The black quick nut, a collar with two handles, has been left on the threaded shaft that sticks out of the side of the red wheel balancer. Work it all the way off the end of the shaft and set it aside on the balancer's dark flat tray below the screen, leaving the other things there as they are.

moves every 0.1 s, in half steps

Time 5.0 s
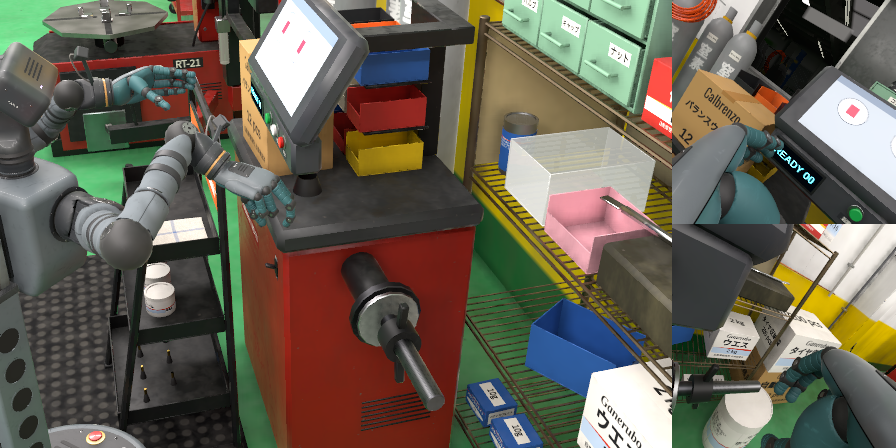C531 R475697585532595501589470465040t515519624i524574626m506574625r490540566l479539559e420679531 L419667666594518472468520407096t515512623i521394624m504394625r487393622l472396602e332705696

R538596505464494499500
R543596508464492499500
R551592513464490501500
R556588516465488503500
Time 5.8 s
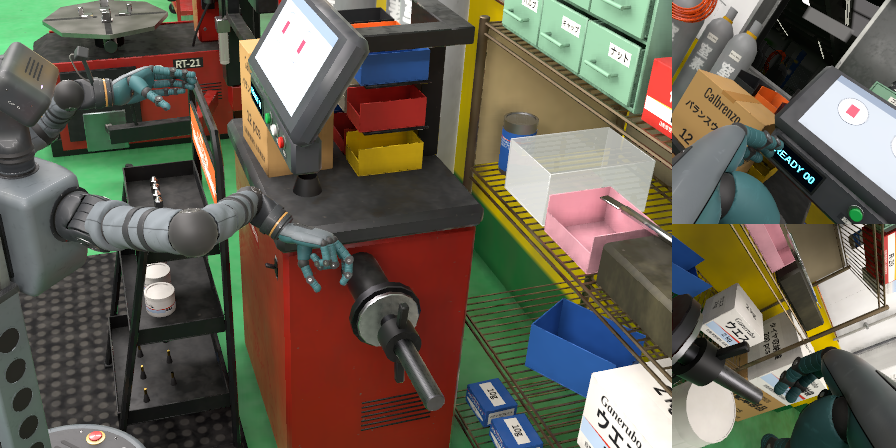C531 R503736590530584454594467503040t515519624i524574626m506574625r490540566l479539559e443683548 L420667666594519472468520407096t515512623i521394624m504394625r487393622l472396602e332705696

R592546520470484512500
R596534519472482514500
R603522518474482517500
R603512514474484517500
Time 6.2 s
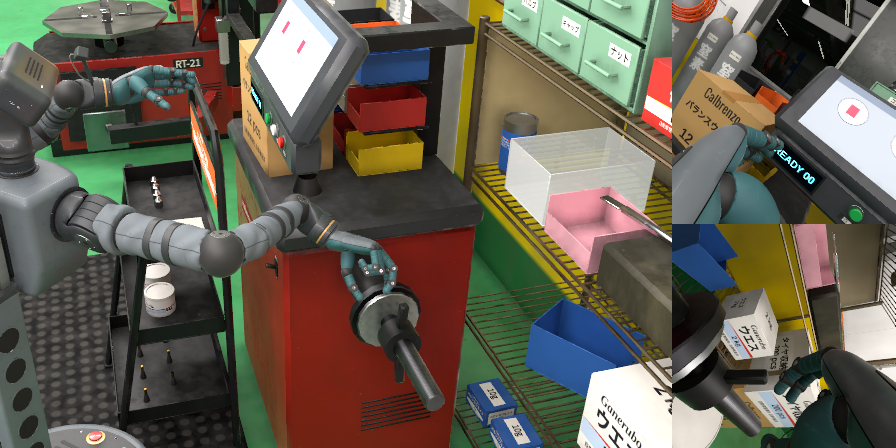C531 R525743593527576440596482520040t515519624i524574626m506574625r490540566l479539559e453700558 L419667666594518472468520407096t515512623i521394624m504394625r487393622l472396602e332705696

R586504509480486515500
R562500506487490510500e517548557
R534496503493494505500e509518536
hold
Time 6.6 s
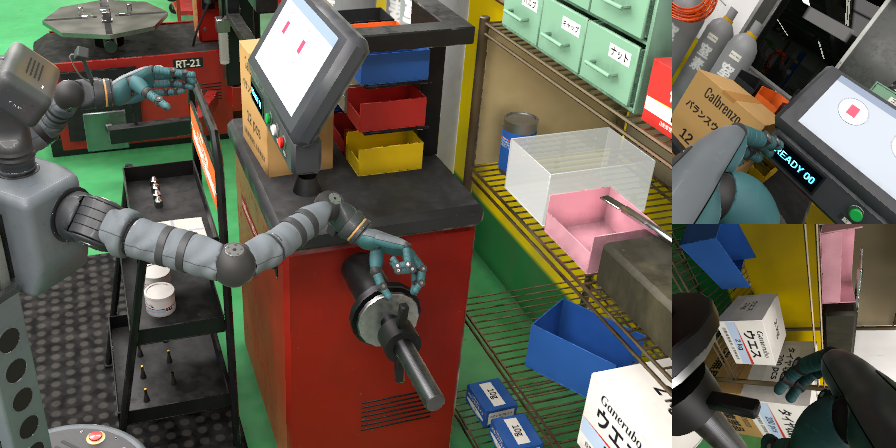C531 R537743595525572435596492528040t515519624i524574626m506574625r490540566l479539559e457713569 L419667666594518472468520407096t515512623i521394624m504394625r487393622l472396602e332705696

hold
R498498498500500498500
hold
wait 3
R496500497
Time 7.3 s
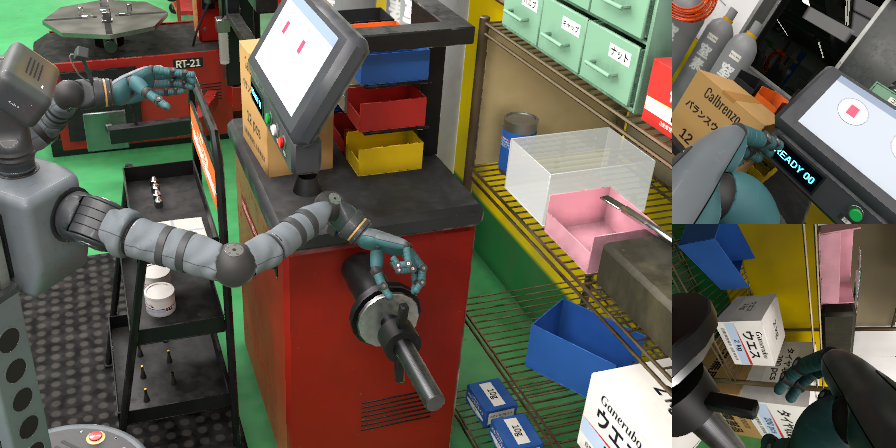C531 R537743594525572435596491528040t515519624i524574626m506574625r490540566l479539559e457713569 L419667666594518472468520407096t515512623i521394624m504394625r487393622l472396602e332705696

R494500497
hold
hold
hold
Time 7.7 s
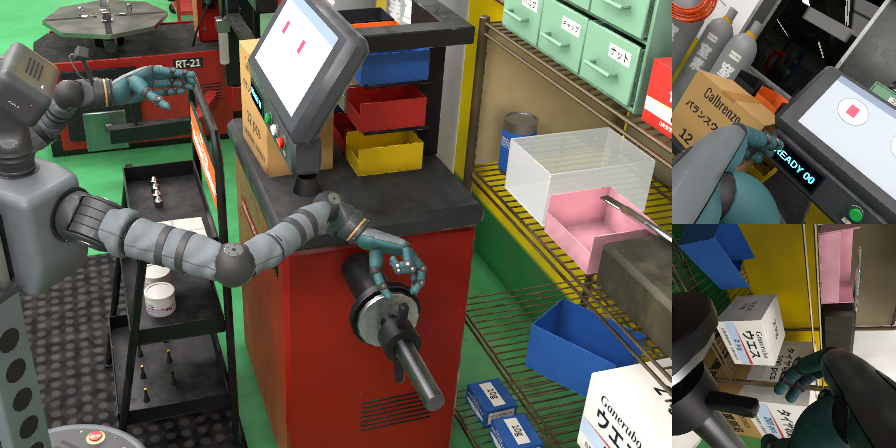C531 R536743594525572435596491528040t515519624i524574626m506574625r490540566l479539559e456712568 L419667666594518472468520407096t515512623i521394624m504394625r487393622l472396602e332705696

R498512502496500499500
R497524504492500501500
R497538506486500502500e503516523
R497548506482500502500e504518529
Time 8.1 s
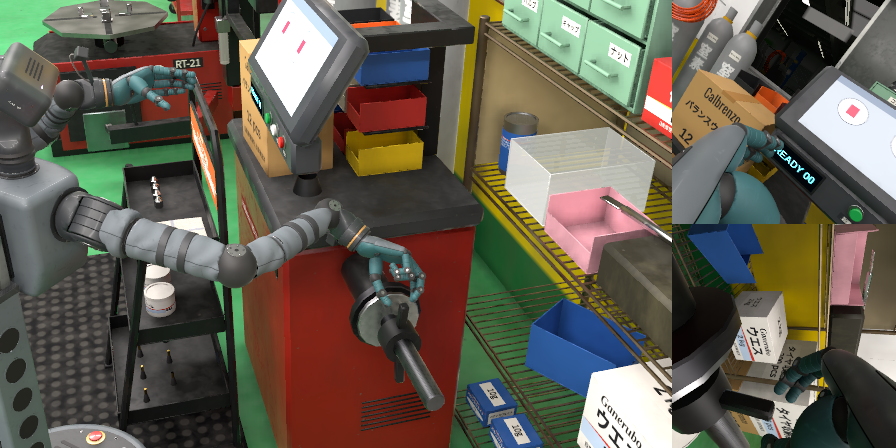C531 R537749595524566429596495528040t515519624i524574626m506574625r490540566l479539559e457714571 L420667666594518472468520407096t515512623i521394624m504394625r487393622l472396602e332705696

R499552506480500501500e503522535
R499552506480500501500e503518537
R500542502488500500500e503510527
R498532498494500501500e500506514
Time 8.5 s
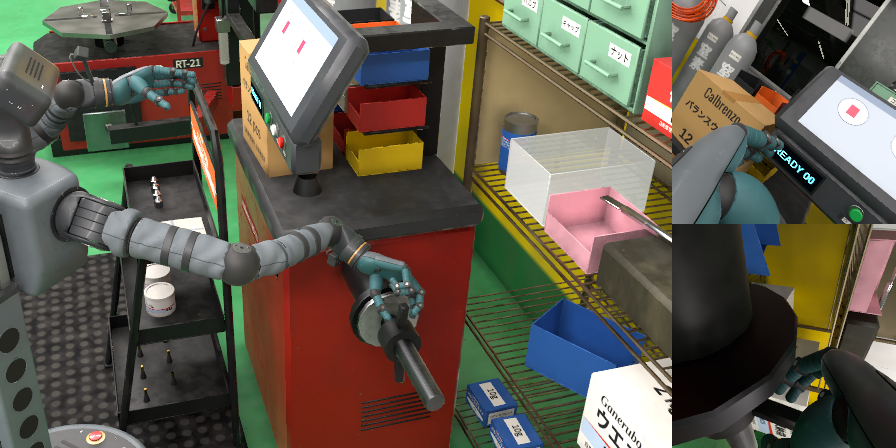C531 R537759595523558422596499528040t515519624i524574626m506574625r490540566l479539559e457718577 L420667666594518472468520407096t515512623i521394624m504394625r487393622l472396602e332705696

R498522498
R498514498
R496508497
hold
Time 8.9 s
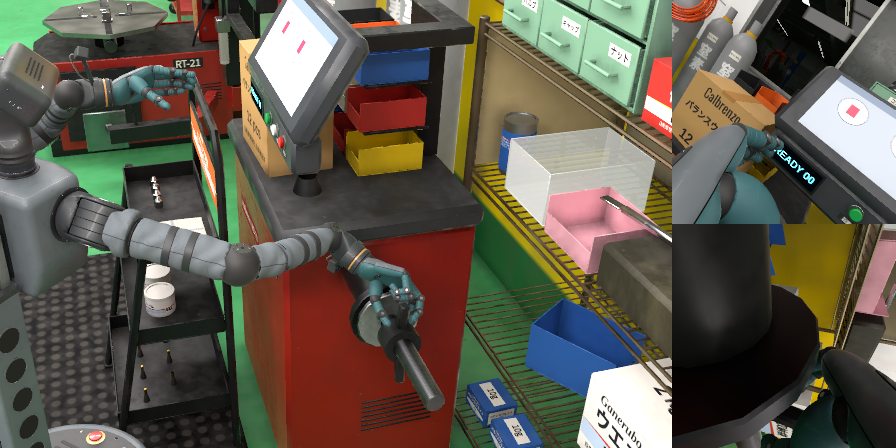C531 R537762595523557421596500528040t515519624i524574626m506574625r490540566l479539559e457719578 L419667666594518472468520407096t515512623i521394624m504394625r487393622l472396602e332705696

hold
hold
Rt500515500i498494501m498493501r500496501
Rt500521498i498487497m498487496
Rt502528492i499487497m499487495r500497501
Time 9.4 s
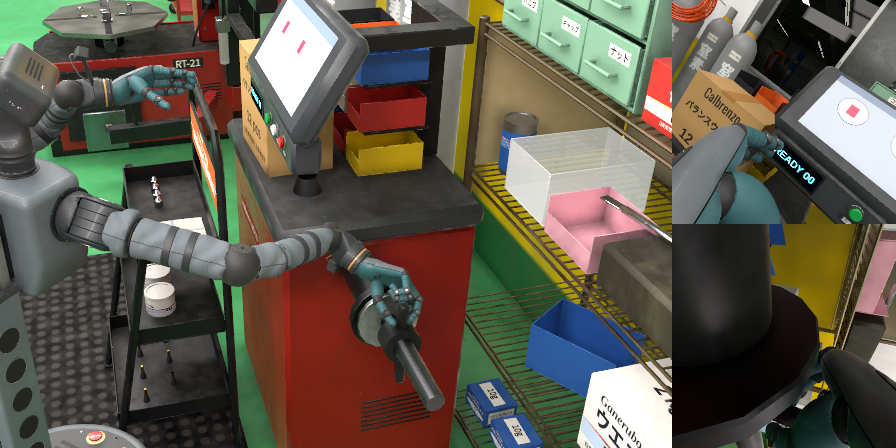C531 R537762595523557421596500528016t515534624i522565625m504565624r490536567l479539559e457719578 L420667666594518472468520407096t515512623i521394624m504394625r487393622l472396602e332705696

Rt504528490i500487497m500488495r500498503
Rt505528487i500487495m500488494r501498503
Rt505528486i499487496r501498503
Rt504529485r500498503
Rr500498503
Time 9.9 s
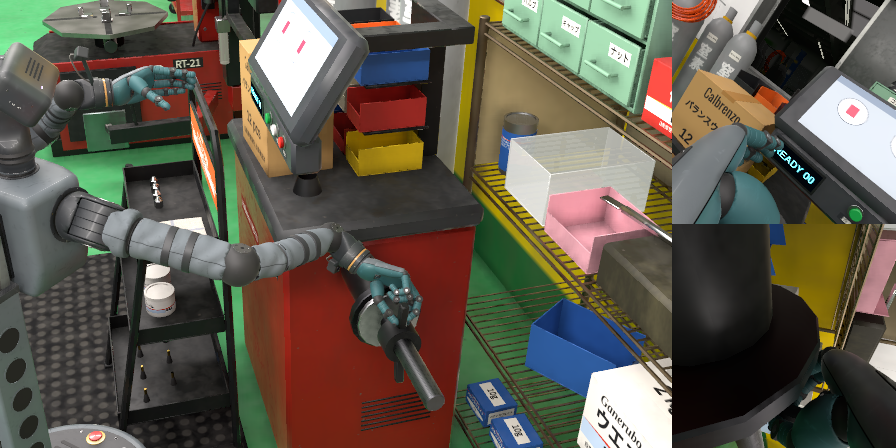C531 R537762595523557421596500528012t516537623i523564624m503564623r491534571l479539559e457719578 L419667666594518472468520407096t515512623i521394624m504394625r487393622l472396602e332705696

Rt504528485r500498503
Rm501488494r500498503
hold
hold
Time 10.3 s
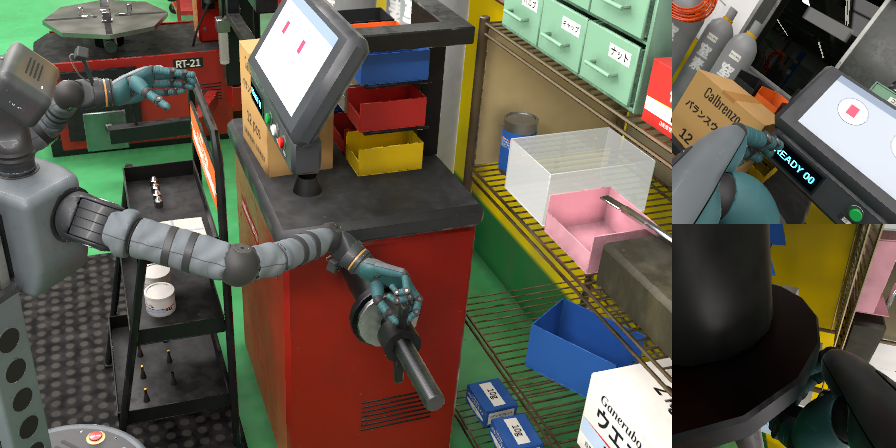C531 R537762595523557421596500529012t515538622i523565625m504565623r491531575l479539559e457719578 L420667666594518472468520407096t515512623i521394624m504394625r487393622l472396602e332705696

R501500496498500498500
R501500490
R505500476
R509500463
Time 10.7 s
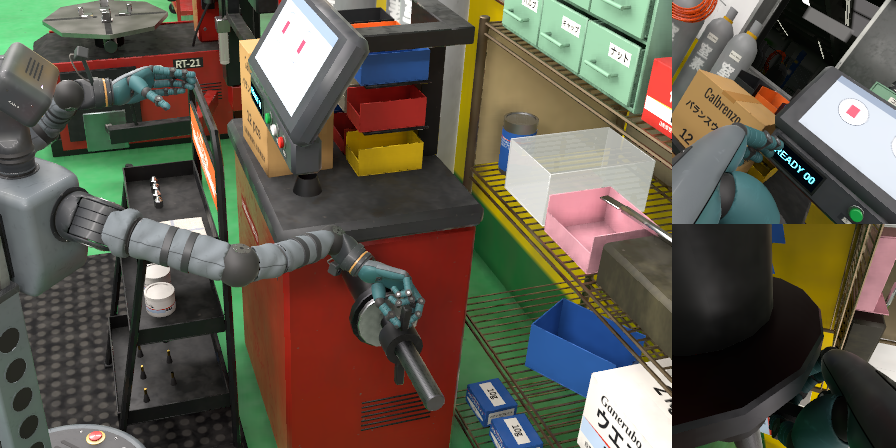C531 R538762592524557421596500529012t515538622i523565625m504565623r491531576l479539559e457718577 L419667666594518472468520407096t515512623i521394624m504394625r487393622l472396602e332705696

R511500445499502496500
R513500433501500494500
R514500429501500492500
R513500431501500492500
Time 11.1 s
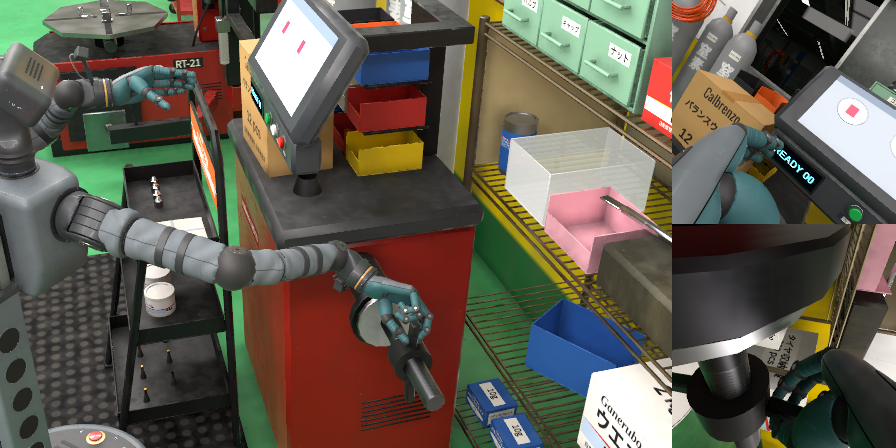C531 R541762578526556421596495529012t515538622i523565625m504565623r491531576l479539559e456714569 L420667666594518472468520407096t515512623i521394624m504394625r487393622l472396602e332705696

R515500431503500492500 L496502501
R515500429503502492500
R513500431501502492500
R513502431501500492500
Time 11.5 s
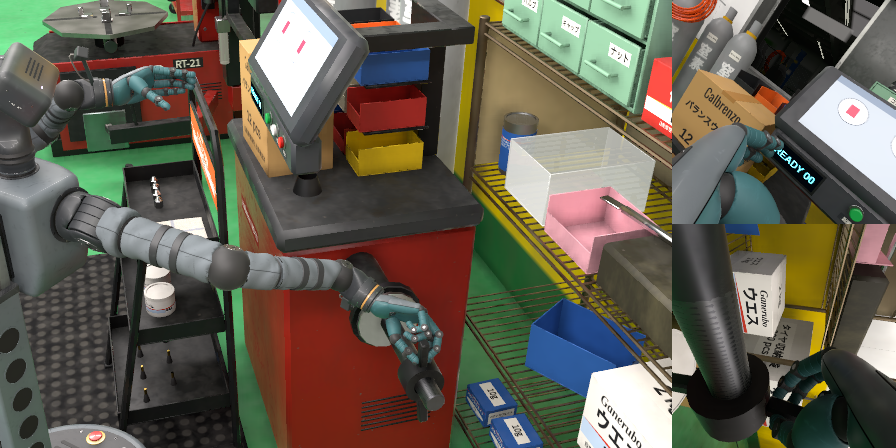C531 R545762563529555422595490528012t515538622i523565625m504565623r491531576l479539559e455710563 L419667666594518472468520407096t515512623i521394624m504394625r487393622l472396602e331705696

R513502431503500492500
R513502431503500492500
R515502431501500492500
R515502431501500494500
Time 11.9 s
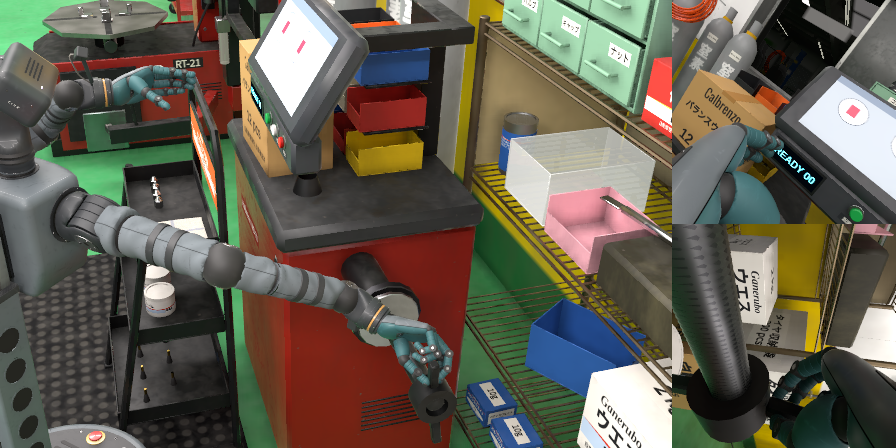C531 R548762550532555423595485528012t515538622i523565625m504566623r491531576l479539559e454707559 L419667666594518472468520407096t515512623i521394624m504394625r487393622l472396602e331705696

R514500437
R509500447
R494494457499500504500
R475486462496500512500
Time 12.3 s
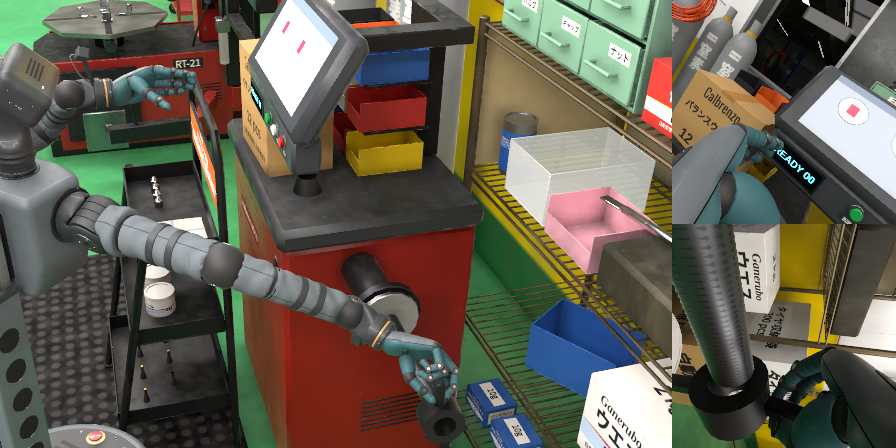C531 R550762538532556423595486529012t517539622i523566625m504565623r491531576l479539559e453706558 L420667666594519472468520407096t515512623i521394624m504394625r487393622l472396602e331705696

R456476466496502516500
R441474474498500516500t504526486r501500503e478436467 L494500499
R440472484498500512500t503526486
R448480493499502510500t502526486r500500502
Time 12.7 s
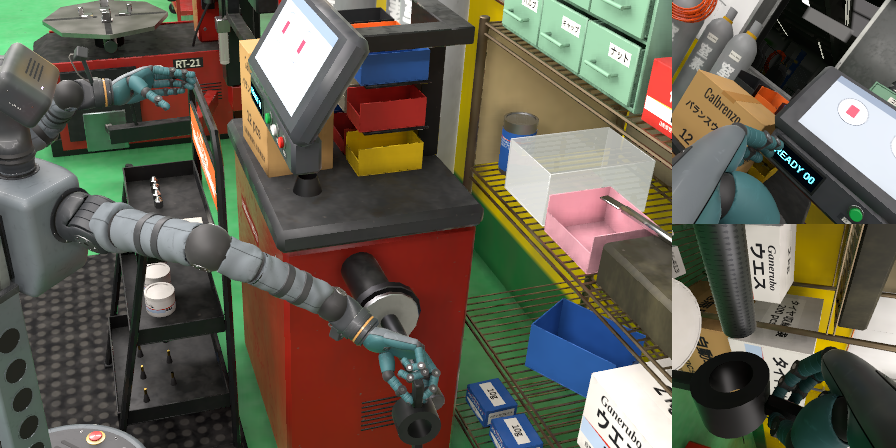C531 R538757532525557422596497529012t518539622i523566625m504565623r491531577l479539559e449693552 L419667666594518472468520407096t515512623i521394624m504394625r487393622l472396602e331705696

R470488500t501526486r500500502
R488496500t500526486r499500502
Rt500526486
hold
